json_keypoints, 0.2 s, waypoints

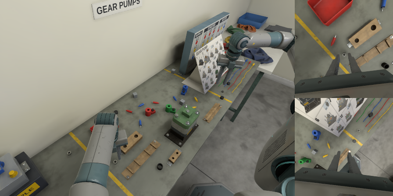R 438 -382 172, 0 0 -100, -87 -50 0, 30. L 602 330 46, 0 0 -100, -51 -86 0, 34. Base. Camera 271 525 777, 45 -56 -69, -76 -65 4
{"right": {"points": [437.5, -382.3, 291.6, 459.3, -370.1, 171.7, 416.3, -394.8, 171.6]}, "left": {"points": [602.0, 330.1, 165.5, 588.4, 306.3, 45.6, 615.9, 353.1, 45.5]}, "base": [0.0, 0.0, 0.000]}

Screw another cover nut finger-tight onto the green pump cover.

{"left": {"points": [600.9, 330.2, 159.2, 587.4, 306.3, 39.3, 614.4, 353.3, 39.1]}}
